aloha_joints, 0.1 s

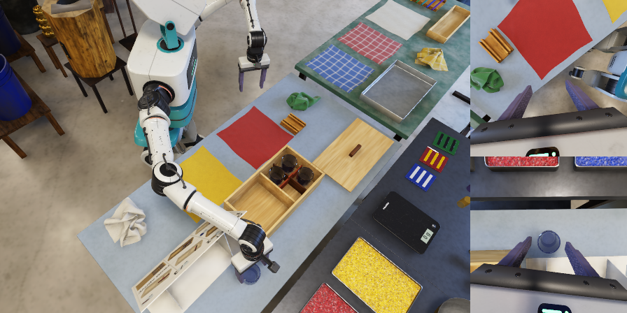R joints 110 71 -123 50 -79 76 24, 448 -698 116, 9 -10 -99, -75 -66 0, 89. L joints -65 145 71 115 107 -78 5, 387 121 164, 0 -1 -100, -94 -34 0, 88. Torso joints 369. Base. Camera 374 -951 1211, -2 54 -84, 100 9 4
[-1.141, 2.530, 1.246, 2.012, 1.865, -1.360, 0.093, 0.69, 1.917, 1.246, -2.150, 0.864, -1.383, 1.331, 0.427, 0.69, 0.369, 0.000, 0.000, 0.000]

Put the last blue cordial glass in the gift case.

[-1.141, 2.530, 1.246, 2.012, 1.865, -1.360, 0.093, 0.69, 1.884, 1.244, -2.148, 0.864, -1.369, 1.301, 0.429, 0.69, 0.369, 0.000, 0.000, 0.000]
